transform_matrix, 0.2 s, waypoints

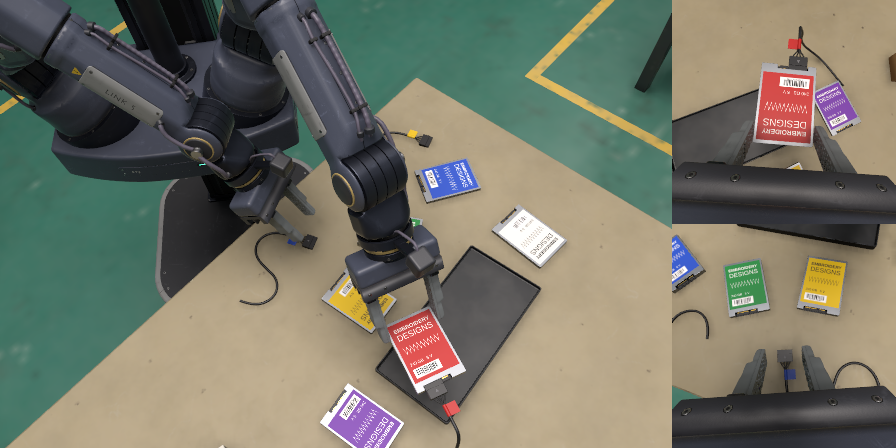R 369 231 70, 22 46 -86, 90 -44 0, 41. L 579 373 129, 49 16 -86, 31 -95 0, 69. Camera 859 309 878, -51 -2 -86, 10 99 -8
right matrix: 0.379 0.898 0.225 0.369 0.771 -0.441 0.460 0.231 0.512 -0.002 -0.859 0.070; gripper: 0.041
left matrix: 0.816 0.312 0.486 0.579 0.270 -0.950 0.156 0.373 0.511 0.004 -0.860 0.129; gripper: 0.069

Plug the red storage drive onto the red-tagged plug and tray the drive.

right matrix: 0.389 0.891 0.234 0.369 0.765 -0.454 0.457 0.231 0.513 0.001 -0.858 0.064
left matrix: 0.758 0.464 0.459 0.581 0.399 -0.886 0.237 0.393 0.517 0.003 -0.856 0.099; gripper: 0.060
